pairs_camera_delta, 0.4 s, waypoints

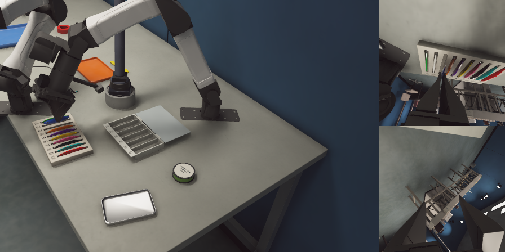R -501 -24 803, 7 95 -31, 81 -24 -54, 75. L -376 -25 973, -50 82 29, 55 56 -63, 5. Camera 1456, 10 -79 -61

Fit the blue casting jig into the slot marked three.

L: position x=-1 y=+7 z=+6 rotation rx=-0.6 ry=-0.6 rz=+0.2 grip=-1
